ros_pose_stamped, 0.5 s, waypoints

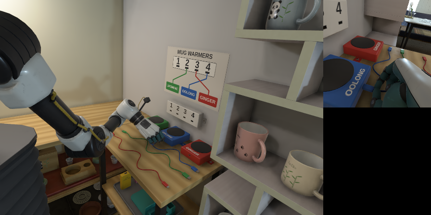R 465 -485 17, 21 -47 -85, -77 -62 15, 0, tips 18 38 107, 19 50 108, 7 46 63, -10 43 55, -22 42 51. Base. Camera -296 -460 472, 94 -2 -35, 1 -100 8
pose: {position: {x: 0.4647, y: -0.4848, z: 0.0172}, orientation: {x: 0.876, y: -0.399, z: 0.202, w: 0.179}}
gripper: {position: 0.0000}
thumb: {thumb_x: 0.0176, thumb_y: 0.0384, thumb_z: 0.1067}
index: {index_x: 0.0194, index_y: 0.0499, index_z: 0.1080}
middle: {middle_x: 0.0067, middle_y: 0.0455, middle_z: 0.0629}
ring: {ring_x: -0.0098, ring_y: 0.0435, ring_z: 0.0553}
little: {little_x: -0.0221, little_y: 0.0421, little_z: 0.0506}
base: {forward: 0.0000, left: 0.0000, turn_left: 0.000}

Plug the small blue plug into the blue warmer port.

pose: {position: {x: 0.4659, y: -0.4829, z: 0.0163}, orientation: {x: 0.876, y: -0.399, z: 0.205, w: 0.179}}
gripper: {position: 0.0127}
thumb: {thumb_x: 0.0178, thumb_y: 0.0263, thumb_z: 0.1066}
index: {index_x: 0.0172, index_y: 0.0654, index_z: 0.1075}
middle: {middle_x: 0.0057, middle_y: 0.0437, middle_z: 0.0730}
ring: {ring_x: -0.0100, ring_y: 0.0404, ring_z: 0.0627}
little: {little_x: -0.0211, little_y: 0.0391, little_z: 0.0586}
base: {forward: 0.0002, left: -0.0003, turn_left: 0.000}
